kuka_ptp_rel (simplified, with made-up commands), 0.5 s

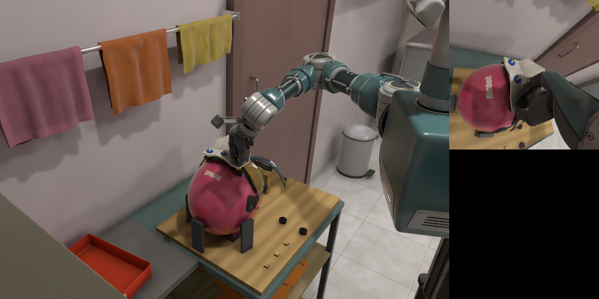R joints 84 63 -91 128 53 -109 125, 444 -268 1084, 0 0 -100, 45 -89 0, 23, tips 15 28 124, 24 65 125, 6 67 125, -10 40 66, -21 39 59. Torso joints 822. Base. Camera 308 642 1639, 17 -85 -50, -98 -19 0

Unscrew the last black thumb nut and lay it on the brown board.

PTP_REL {A1 -0.59, A2 13.29, A3 -0.45, A4 6.41, A5 -7.90, A6 24.80, A7 -33.79}
GRIP(3.1)
SET_thumb({thumb_x 2.2, thumb_y 21.9, thumb_z -8.3})
SET_index({index_x -2.2, index_y -12.7, index_z -4.2})
SET_middle({middle_x 0.1, middle_y -14.4, middle_z -5.1})
SET_ring({ring_x 0.1, ring_y 0.1, ring_z -5.2})
SET_little({little_x 1.5, little_y 0.0, little_z -2.9})
